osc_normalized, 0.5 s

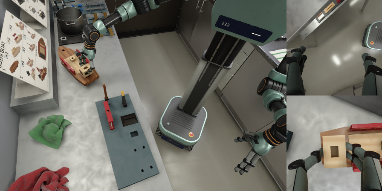R 434 -705 116, 32 -12 -94, -34 -94 0, 41, tips 0 -28 145, 12 30 147, -12 30 146. L 558 202 210, 25 -21 -94, -97 -11 -23, 126, tips 0 75 145, 12 -74 147, -12 -74 147. Base. Camera 948 -119 926, -52 -20 -83, -45 89 8

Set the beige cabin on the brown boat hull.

[0.000, -0.007, -0.027, -0.012, 0.001, -0.001, 0.58, 0.000, 0.000, 0.000, 0.000, 0.000, 0.000, 0.000, 0.000, 0.000, 0.000, 0.000, 0.000, 0.000, 0.000, 0.000, -1.00, 0.000, 0.000, 0.000, 0.000, 0.000, 0.000, 0.000, 0.000, 0.000, 0.000, 0.000, 0.000]
